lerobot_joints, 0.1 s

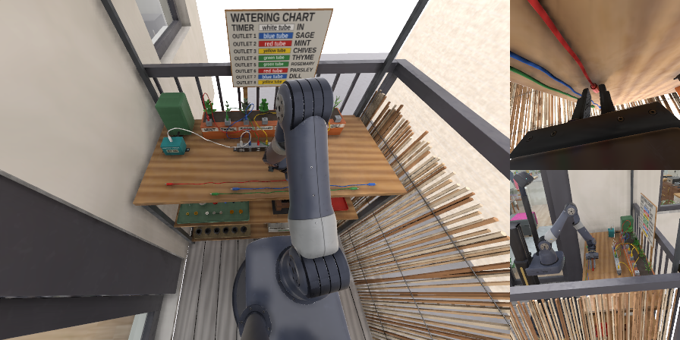R joints -9 50 102 -57 55 -35, 445 -95 22, -2 -70 -72, 100 -1 -1, 18. Torso joints 530. Base. Camera 14 150 697, 58 -3 -81, -4 -100 0
{"j1.pos": -8.8, "j2.pos": 50.3, "j3.pos": 101.6, "j4.pos": -56.9, "j5.pos": 55.0, "j6.pos": -35.4, "grip.pos": 17, "t1.pos": 530.0, "forward.pos": 0.0, "left.pos": 0.0, "turn_left.pos": 0.0}

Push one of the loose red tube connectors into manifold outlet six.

{"j1.pos": -8.6, "j2.pos": 51.3, "j3.pos": 101.4, "j4.pos": -57.7, "j5.pos": 54.4, "j6.pos": -34.5, "grip.pos": 17, "t1.pos": 530.0, "forward.pos": 0.0, "left.pos": 0.0, "turn_left.pos": 0.0}
